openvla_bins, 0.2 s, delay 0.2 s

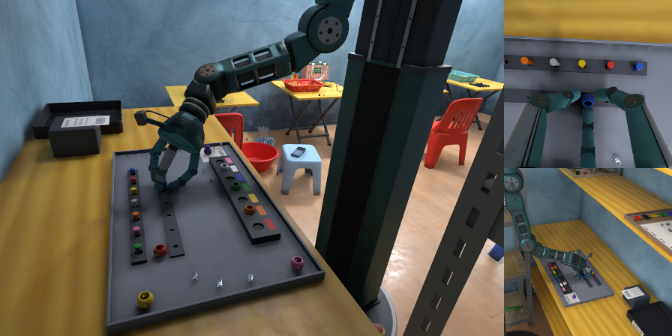R -193 29 712, -43 86 27, 8 -26 96, 28, tips 0 -23 152, 20 11 152, -19 11 152. Base. Camera 394, 5 -89 -46

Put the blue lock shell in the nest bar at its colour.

128 128 128 128 128 128 33 128 129 128 127 128 128 129 128 128 128 128 128
